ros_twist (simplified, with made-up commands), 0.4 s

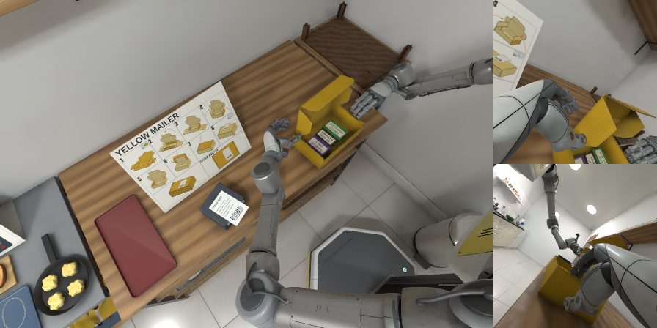R 558 -243 64, 1 71 -70, -1 70 71, 47, tips 13 19 134, 24 83 136, 7 82 135, -11 84 132. L 634 57 153, -3 -94 -34, -100 2 2, 48, tips 13 -18 134, 24 -83 136, 6 -83 135, -11 -83 132. Base. Camera 311 451 916, 37 -22 -90, -59 -80 -5

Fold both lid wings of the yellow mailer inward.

right_twist: {linear: {x: 0.001, y: -0.001, z: 0.016}, angular: {x: 0.00, y: 0.00, z: 0.00}}
right_gripper: {position: 0.031}
right_thumb: {thumb_x: 0.000, thumb_y: 0.000, thumb_z: 0.000}
right_index: {index_x: 0.000, index_y: 0.000, index_z: 0.000}
right_middle: {middle_x: 0.000, middle_y: 0.000, middle_z: 0.000}
right_ring: {ring_x: 0.000, ring_y: 0.000, ring_z: 0.000}
left_twist: {linear: {x: 0.006, y: 0.020, z: 0.037}, angular: {x: 0.17, y: 0.01, z: -0.02}}
left_gripper: {position: 0.045}
left_thumb: {thumb_x: 0.000, thumb_y: 0.000, thumb_z: 0.000}
left_index: {index_x: -0.001, index_y: 0.009, index_z: 0.000}
left_middle: {middle_x: 0.000, middle_y: 0.005, middle_z: 0.000}
left_ring: {ring_x: 0.000, ring_y: 0.005, ring_z: 0.000}
cmd_vel: {linear: {x: 0.000, y: 0.000}, angular: {z: 0.000}}
